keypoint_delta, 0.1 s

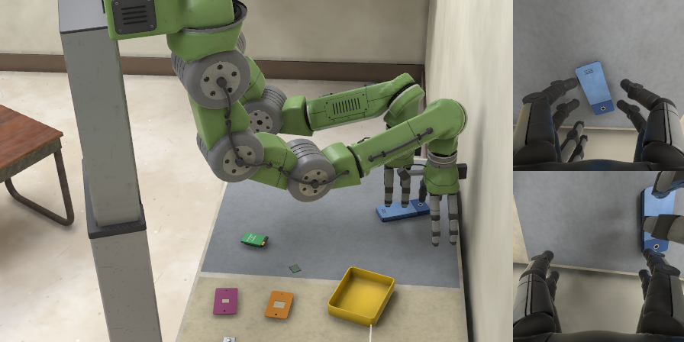R 342 1116 1451, 2 100 3, -3 -3 100, 126, tips 18 -74 147, 18 74 147, -18 74 147, -18 -74 147. L 269 1124 1562, 0 100 1, 11 -1 99, 61, tips 18 39 147, 18 -38 146, -18 -38 146, -18 38 146. Base. Camera 1181, -2 56 83, 100 4 0

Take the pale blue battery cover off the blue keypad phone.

R504507525502501502502499502t500500500r500500500 L500506496479500502522499494t500500500i500498500m500498500r500502500 B500500500
